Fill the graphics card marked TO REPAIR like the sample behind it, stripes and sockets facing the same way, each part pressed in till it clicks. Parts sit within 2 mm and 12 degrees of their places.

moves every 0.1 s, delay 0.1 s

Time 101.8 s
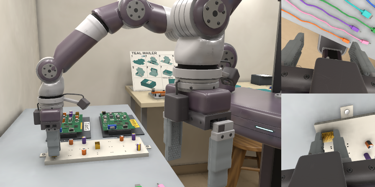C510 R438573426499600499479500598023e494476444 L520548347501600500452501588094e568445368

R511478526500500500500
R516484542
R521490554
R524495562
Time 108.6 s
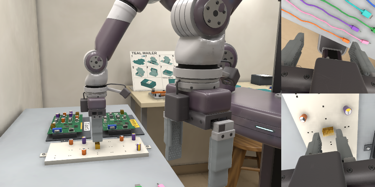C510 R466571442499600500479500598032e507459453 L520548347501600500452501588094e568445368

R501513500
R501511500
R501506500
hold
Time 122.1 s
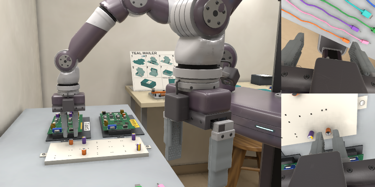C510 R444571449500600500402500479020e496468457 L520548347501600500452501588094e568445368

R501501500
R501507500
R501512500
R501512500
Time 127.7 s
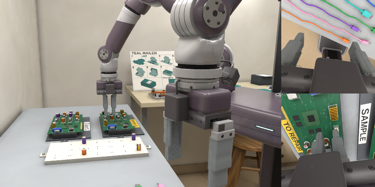C510 R467568495500600500402500479019e510456480 L520548347501600500452501588094e568446368

R492499433
R493499432
R492499432
R492499432
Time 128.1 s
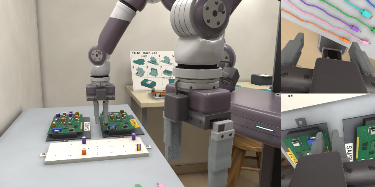C510 R463567466500600501402500479019e508456464 L520548347501600500452501588094e568445368

R491500433
R492501439
R494502448
R496506462
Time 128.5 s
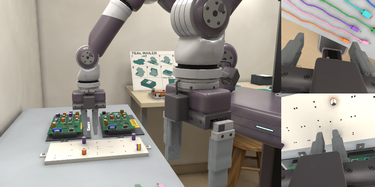C510 R459568439500600501402500479019e505460450 L520548347501600500452501588094e568445368

R497509476
R499506488
hold
hold
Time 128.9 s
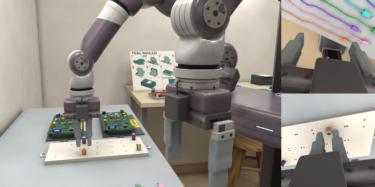C510 R458571429500600500402500479019e504463446 L520548347501600500452501588094e568445368

hold
R501507500
R500514500
R500513500
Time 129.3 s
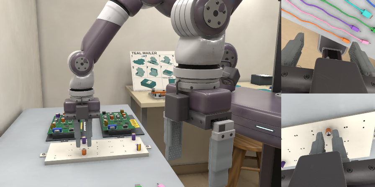C510 R458573429500600500402500479019e503465446 L520548347501600500452501588094e568445368

R501508500
R501503500
hold
R501499501
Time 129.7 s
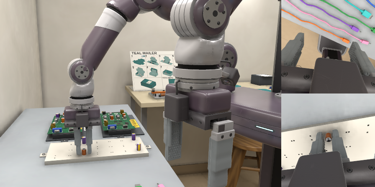C510 R458576429500600499402500479019e502466445 L520548347501600500452501588094e568445368

hold
R501499500500500500481
hold
hold
hold
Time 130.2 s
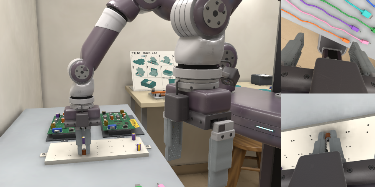C510 R458576429500600499402500479011e502466445 L520548347501600500452501588094e568445368

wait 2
R501490500
R501481502500501501500
R502477511500509500500
R503478522500519500500
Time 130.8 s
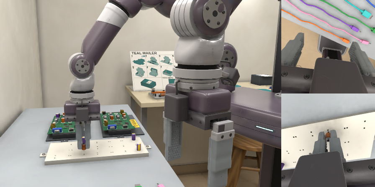C510 R458570431499600499401499485011e504462447 L520548347501600500452501588094e568445368

R503484535500531500500
R504490545500540499500
R504495551501546499500
R504498554501548500500
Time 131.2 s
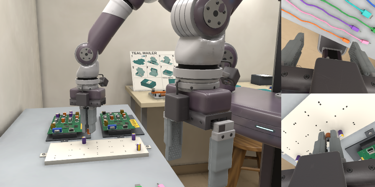C510 R460565449499600499408500540011e507457458 L520548347501600500452501588094e568445368

R505500556501549500500
R505500556501550500500
R504500556501550500500
R504499556501550500500
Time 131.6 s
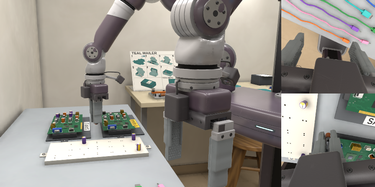C510 R461565474499600499460500592011e508456470 L520548347501600500452501588094e568445368

R505499555501550500500
R505499555501550500500
R504500556501550500500
R505500556501550499500
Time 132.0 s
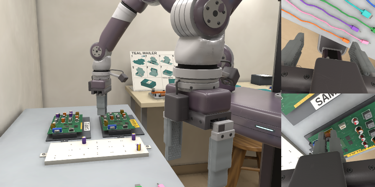C510 R463565498499600499534501594011e509457483 L520548347501600500452501588094e568445368

R505499556501550500500
R504499555501549500500
R504501549501544500500
R504504541501537500500
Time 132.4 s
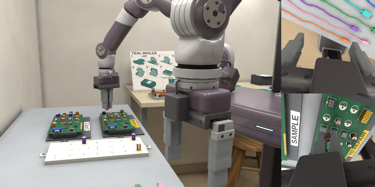C510 R464566521499600499587501549011e509461495 L520548347501600500452501588094e568445368

R503508531501527500500
R502512520501518500500
R502508510501509501500
R501502503501503501500
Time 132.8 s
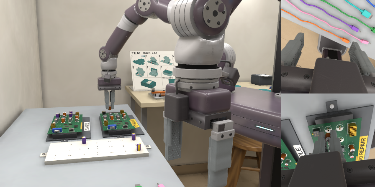C510 R465570531499600500598501522011e509466501 L520548347501600500452501588094e568445368

hold
hold
R501503500
R501507500
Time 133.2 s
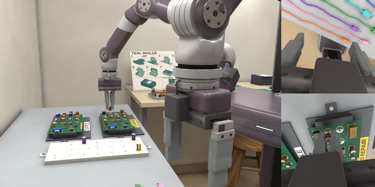C510 R465570531499600501598501521011e508466501 L520548347501600500452501588094e568445368

R501508499
R501508499
R501509500
R501509500
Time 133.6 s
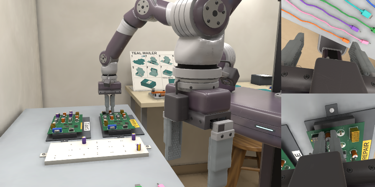C510 R465574530499600501598501521011e507468502 L520548347501600500452501588094e568445368

R501504500
R501500500
R501498500
hold
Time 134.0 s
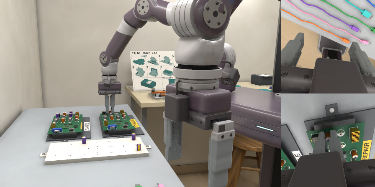C510 R465574530499600501598501521011e508468502 L520548347501600500452501588094e568446368

hold
R501498500500500500510
R501498500500500500504
hold
hold
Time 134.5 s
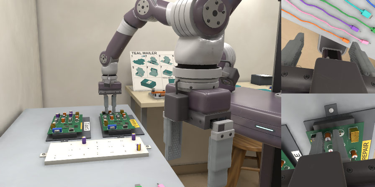C510 R465574531499600501598501521015e507468502 L520548347501600500452501588094e568445368

R501497499
R501490500
R501483498
R500485487
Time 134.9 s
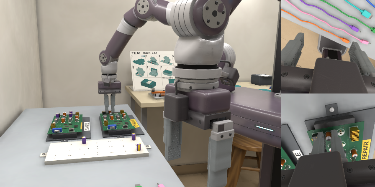C510 R465571531499600501598501521015e509466501 L520548347501600500452501588094e568445368

R498491473
R495495457
R493497445
R492498437
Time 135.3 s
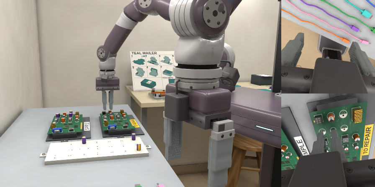C510 R463568516499600501598501521015e508461491 L520548347501600500452501588094e568445368

R492499433
R492499432
R492499432
R492499431
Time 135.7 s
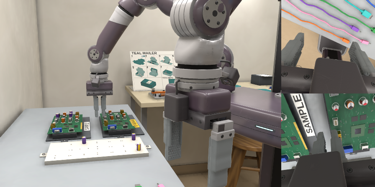C510 R459568487499600501598501521015e506459475 L520548347501600500452501588094e568445368

R491499432
R492500439
R494502449
R495506463
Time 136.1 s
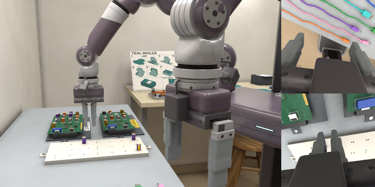C510 R455568460499600501598501521015e503460461 L520548347501600500452501588094e568445368

R497509475
R499506487
hold
hold
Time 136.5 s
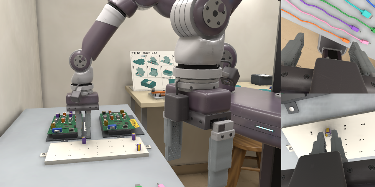C510 R454571450499600500598501521015e502463457 L520548347501600500452501588094e568445368

hold
R501499500499500500505
hold
R501499500500500500500
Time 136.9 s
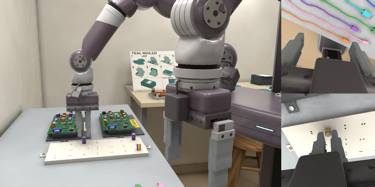C510 R454571451499600499598501521015e502463458 L520548347501600500452501588094e568445368

hold
hold
hold
R501503501
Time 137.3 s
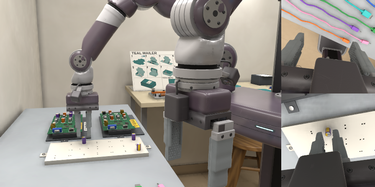C510 R454571451499600500598501521020e502463458 L520548347501600500452501588094e568445368

R501510501
R500512500
R500509500
R501504500
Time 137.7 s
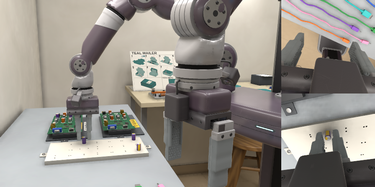C510 R454575451499600500598501521020e500466458 L520548347501600500452501588094e568445368

hold
R501499500
hold
hold
R501499500500500500480
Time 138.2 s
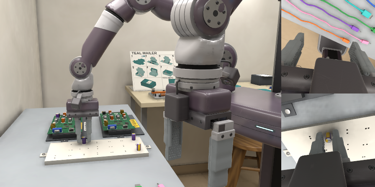C510 R454576451499600500598501521020e500466458 L520548347501600500452501588094e568445368

hold
hold
hold
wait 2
R501490500
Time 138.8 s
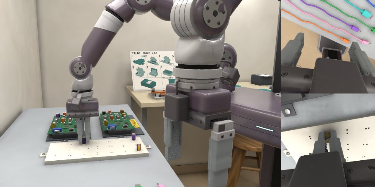C510 R454576451499600500598501521011e499466458 L520548347501600500452501588094e568445368

R501481502500499501500
R502477511500493500500
R504478523500485500500
R505484537500476500500
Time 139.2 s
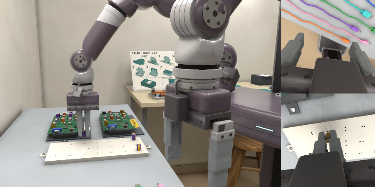C510 R454568454499600499596501528011e504460461 L520548347501600500452501588094e568445368

R506490548501469500500
R506496555501464499500
R506498559501462499500
R507500561501462500500
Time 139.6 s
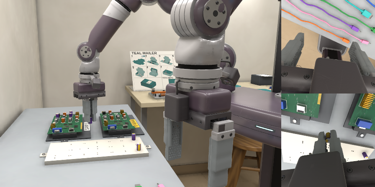C510 R456565475499600499572501570011e506458473 L520548347501600500452501588094e568445368

R507500561501461501500
R506499560501461500500
R506499559501462500500
R506501553501466500500
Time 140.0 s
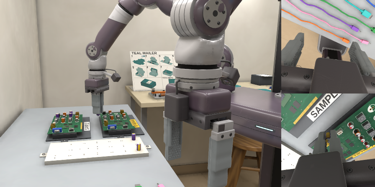C510 R459565502499600499522502598011e507460487 L520548347501600500452501588094e568445368

R505504545502471500500
R504508533502478501500
R503511522501485501500
R502508511
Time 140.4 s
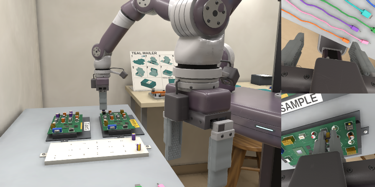C510 R460568519499600499483500598011e507464495 L520548347501600500452501588094e568445368

R501503503501498500500
hold
hold
hold
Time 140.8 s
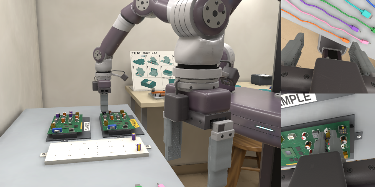C510 R460570521499600500479499598011e506465496 L520548347501600500452501588094e568445368

hold
R501503499
R501506499
R501507500
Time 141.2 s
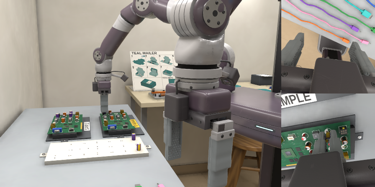C510 R460571521499600500479500598011e506466496 L520548347501600500452501588094e568445368

R501507500
hold
hold
hold
hold
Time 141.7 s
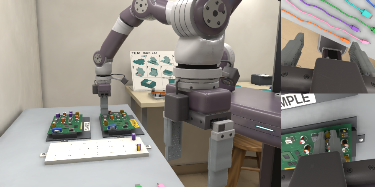C510 R460573521499600500479499598011e505467496 L520548347501600500452501588094e568445368

R501505500
R501509500
R501505500
R501500500
R501498500
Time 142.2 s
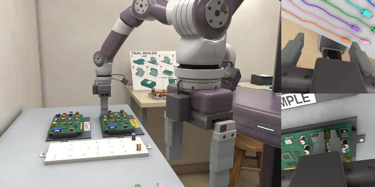C510 R460573521499600500479499598011e505468497 L520548347501600500452501588094e568446368

hold
hold
R501498500500500500510
R501498500500500500506
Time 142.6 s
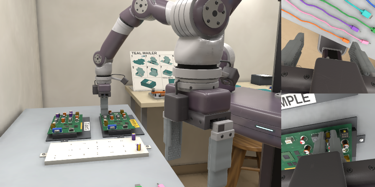C510 R460573521499600500479500598019e505468497 L520548347501600500452501588094e568445368

hold
hold
R501497499
R501490499
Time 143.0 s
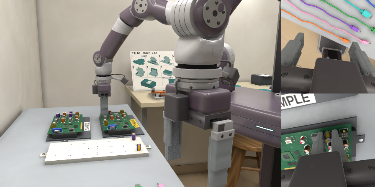C510 R460573521499600500479500598017e505467496 L520548347501600500452501588094e568445368

R502483498
R506485489
R512492476
R518497462
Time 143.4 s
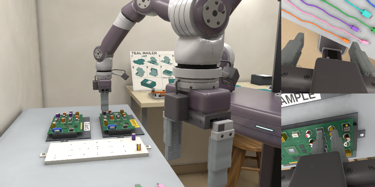C510 R463568516499600500479499598017e508462493 L520548347501600500452501588094e568445368

R522498452
R526498445
R528499441
R529499440
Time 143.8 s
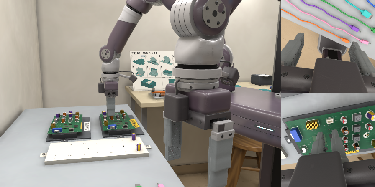C510 R473568493499600501479499598017e513454480 L520548347501600500452501588094e568445368

R528499440
R528499440
R528499440
R528499440
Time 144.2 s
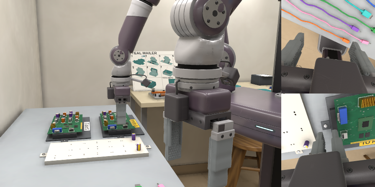C510 R484568467499600501479499598017e520449466 L520548347501600500452501588094e568445368

R527500441
R525501447
R521502455
R516506467
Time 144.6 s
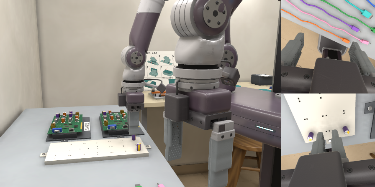C510 R495568444499600501479499598017e525448454 L520548347501600500452501588094e568445368

R511509478
R505506489
R502502496
hold
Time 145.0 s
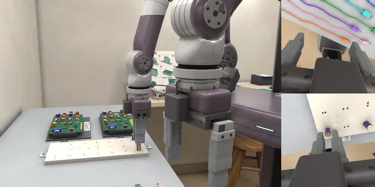C510 R497571438499600500479500598017e524450450 L520548347501600500452501588094e568445368

hold
R500506500
R500512500
R500511500
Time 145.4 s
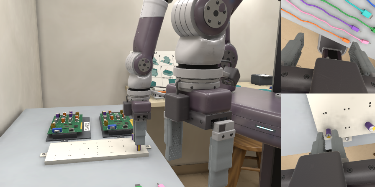C510 R497574438499600500479500598017e522452449 L520548347501600500452501588094e568445368

R501507501
R501503501
hold
hold
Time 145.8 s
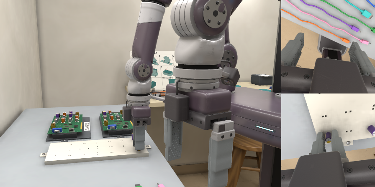C510 R497576438499600500479500598017e521453448 L520548347501600500452501588094e568445368

hold
R501499500500500500483
hold
hold
hold
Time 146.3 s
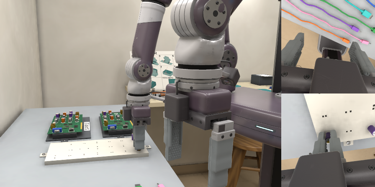C510 R497576438499600500479500598011e521453448 L520548347501600500452501588094e568445368

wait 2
R501490500
R501481502500501500500
R498478512500506500500
R494479525500513500500
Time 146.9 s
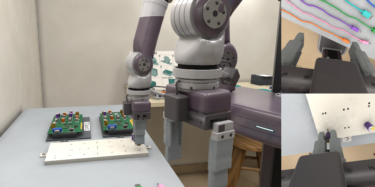C510 R497569440499600499483501598011e525449452 L520548347501600500452501588094e568445368

R490484539500520500500
R486491550501526500500
R484496557501530500500
R484499561501532500500
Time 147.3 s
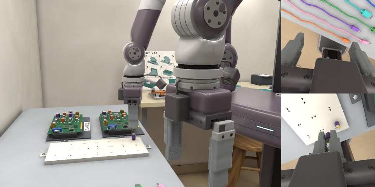C510 R491565460499600498519502598011e525446463 L520548347501600500452501588094e568446368

R483499563501533500500
R483500563502533500500
R483500563502533500500
R483500563502533500500
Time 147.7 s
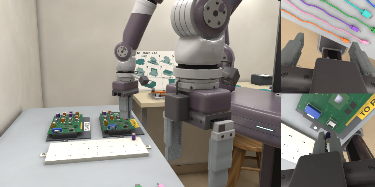C510 R483565487499600498563502578011e521449477 L520548347501600500452501588094e568445368

R483499563502533500500
R484499562502532500500
R486501556501529500500
R488503548501525501500
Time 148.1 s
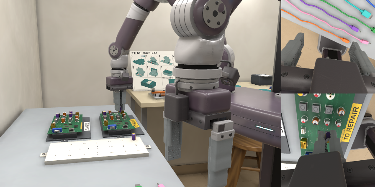C510 R476565513500600499591501541011e516455491 L520548347501600500452501588094e568445368

R491506535502518501500
R495508522502512500500
R498505511501506500500
hold
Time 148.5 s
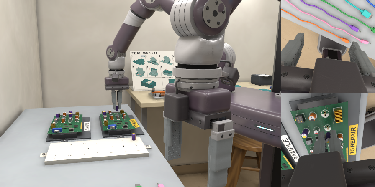C510 R473568524500600500598500522011e514460497 L520548347501600500452501588094e568445368

hold
hold
hold
R501504500
R501509500
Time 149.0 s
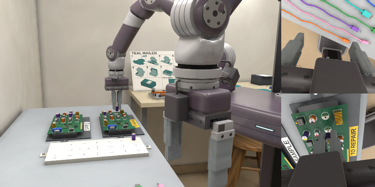C510 R473569524499600500598501522011e513460497 L520548347501600500452501588094e568445368

R501508500
R501506499
R501505499
R501505499
